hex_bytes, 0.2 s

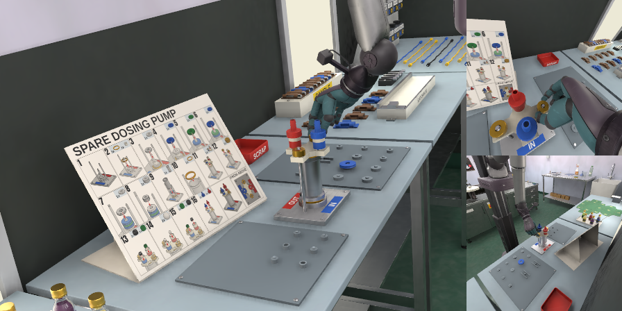R 135 405 1260, -46 88 -12, -25 0 97, 15, tips 16 25 124, 15 66 125, 6 44 74, -10 40 66, -21 39 59. Base. Camera 1369, -4 32 95, 99 13 0

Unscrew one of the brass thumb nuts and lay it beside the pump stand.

7FC7F88037F17F481DE3F8008008007F281B804800800800800800800800800800800800800
